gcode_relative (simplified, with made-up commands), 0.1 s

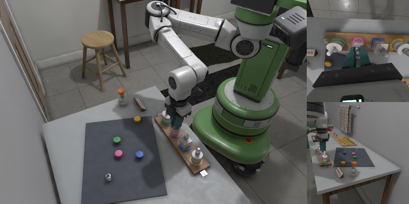R 678 -68 78, 0 0 -100, 16 99 0, 17. Base. Camera 1213 256 802, -55 -46 -70, -64 77 1

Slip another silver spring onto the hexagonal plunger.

G91 G1 X0.0 Y0.0 Z0.0 A0.0 B0.0 C0.0 S29.9
